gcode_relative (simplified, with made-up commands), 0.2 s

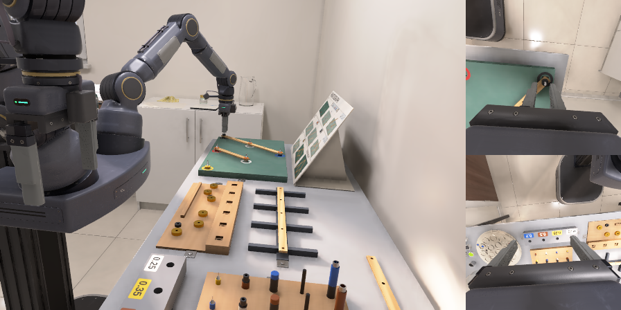R 268 -419 256, 0 0 -100, 0 100 0, 110. L 318 658 67, 0 0 -100, -2 100 0, 25. Base. Camera 538 -801 430, -12 94 -31, 99 13 4

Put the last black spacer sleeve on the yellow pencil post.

T1 G91 G1 X0.0 Y0.4 Z0.1
T2 G91 G1 X-0.1 Y-32.6 Z15.9
